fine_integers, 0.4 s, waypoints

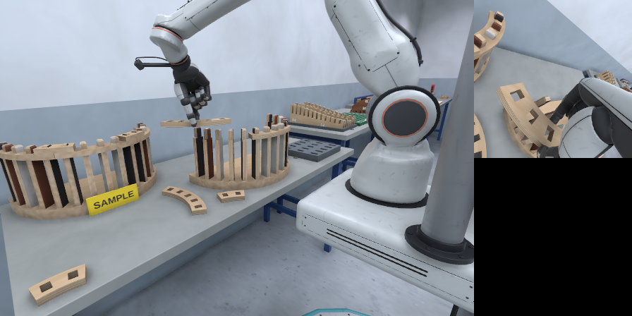R 665 99 259, -16 -12 -98, 69 -73 -2, 28, tips 21 31 177, 21 97 178, 9 64 89, -14 60 80, -31 59 72. Base. Camera -71 610 402, 68 -66 -31, -70 -71 -2
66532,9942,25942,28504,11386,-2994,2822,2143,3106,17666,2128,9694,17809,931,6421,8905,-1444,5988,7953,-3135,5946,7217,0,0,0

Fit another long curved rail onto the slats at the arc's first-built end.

65345,1475,24348,29573,8576,-3136,1321,2233,4456,17446,2294,8396,17526,933,6424,8896,-1473,6025,7913,-3083,5940,7216,8,-22,4
